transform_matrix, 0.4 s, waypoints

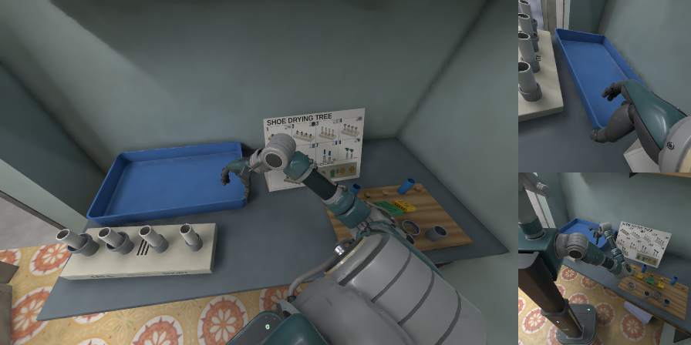R 456 -212 987, -1 24 -97, 97 24 5, 74, tips 15 2 124, 24 91 126, 6 91 126, -10 40 66, -21 40 59. Base. Head -37 48. Camera 115 -52 1475, 53 -40 -75, -60 -80 0
matrix: -0.247 0.969 -0.010 0.456 0.941 0.242 0.235 -0.212 0.230 0.049 -0.972 0.987; gripper: 0.074; thumb: 0.015 0.002 0.124; index: 0.024 0.091 0.126; middle: 0.006 0.091 0.126; ring: -0.010 0.040 0.066; little: -0.021 0.040 0.059
base: 0.000 0.000 0.000
head: -0.644 0.840

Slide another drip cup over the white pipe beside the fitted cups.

matrix: -0.386 0.922 -0.042 0.361 0.882 0.381 0.278 -0.338 0.272 0.071 -0.960 0.976; thumb: 0.015 0.003 0.124
